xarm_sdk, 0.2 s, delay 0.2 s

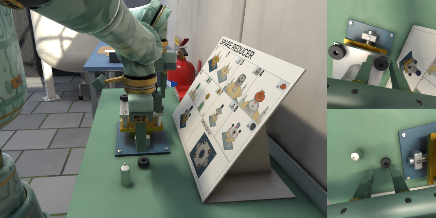R 440 -143 932, 0 -1 -100, 0 100 -1, 35. L 490 56 975, 0 0 -100, 100 6 0, 35. Base. Camera 420 -661 1225, 12 92 -38, 99 -13 2
right.set_servo_cartesian([440.3, -143.2, 932.3, -179.6, 0.2, 179.8])
right.set_gripper_position(271)
left.set_servo_cartesian([490.5, 55.7, 974.6, -179.8, -0.2, 93.6])
left.set_gripper_position(273)
base.move(0.0, 0.0, 0.0)

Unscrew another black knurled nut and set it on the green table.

right.set_servo_cartesian([433.8, -160.3, 961.0, -179.7, 0.2, 130.0])
left.set_servo_cartesian([490.5, 54.7, 972.1, -179.8, -0.2, 93.6])
left.set_gripper_position(2)
base.move(0.0, -0.1, 0.0)
